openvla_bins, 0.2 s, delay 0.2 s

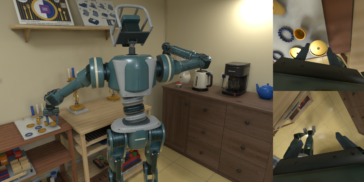R 233 -140 1465, 1 96 28, 97 -8 24, 110. L -667 254 1468, 1 96 28, 97 -8 24, 57. Base. Camera 696, -2 -96 -28

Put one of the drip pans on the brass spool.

128 128 128 128 128 128 255 128 96 115 128 128 128 107 128 128 128
